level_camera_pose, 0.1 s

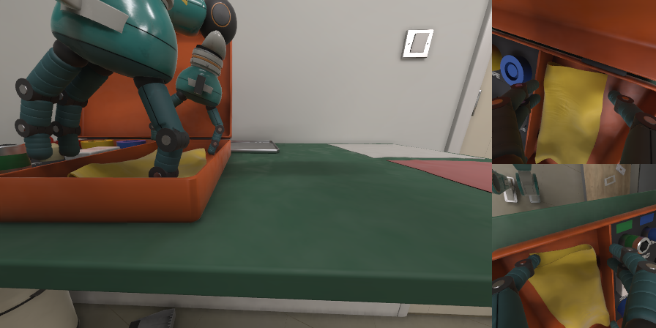R -137 40 155, -33 94 2, -93 -33 16, 99, tips 0 -58 145, 12 58 146, -12 57 147. L -133 39 365, -34 94 1, 91 33 23, 100, tips 0 59 145, 12 -58 147, -12 -58 147. Base. Head 12 14. Camera 981, 0 25 97, 100 0 0
R466510289467594502407467516099t500500500i500500500m500500500 L467510341466594501591533523100t500500500i500500500m500500500 B500500500 E500500

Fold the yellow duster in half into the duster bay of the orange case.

R466511289466594502407466516103t500496500 L467510341465594501591534523103t500503500
